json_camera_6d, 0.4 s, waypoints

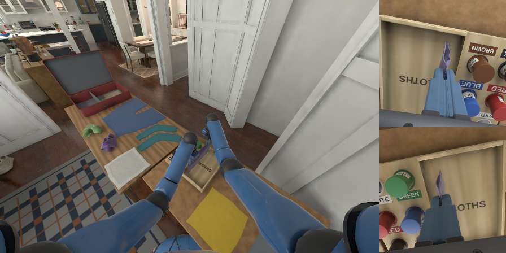R 136 117 908, 1 72 70, 76 45 -47, 2. L 5 223 802, 1 72 69, -76 -45 47, 2. Base. Camera 877, -1 -72 -69
{"right": {"position": [0.136, 0.117, 0.908], "rotation": [0.648, -0.537, 0.541, 0.762, 0.446, -0.470], "gripper": 0.002}, "left": {"position": [0.005, 0.223, 0.802], "rotation": [-0.651, 0.531, -0.542, -0.759, -0.446, 0.475], "gripper": 0.002}, "base": [0.000, 0.000, 0.000]}

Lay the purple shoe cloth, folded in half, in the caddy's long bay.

{"right": {"position": [0.125, 0.126, 0.936], "rotation": [0.649, -0.536, 0.541, 0.761, 0.448, -0.470], "gripper": 0.000}, "left": {"position": [-0.005, 0.232, 0.829], "rotation": [-0.655, 0.528, -0.540, -0.755, -0.450, 0.476], "gripper": 0.000}, "base": [0.000, 0.000, 0.000]}
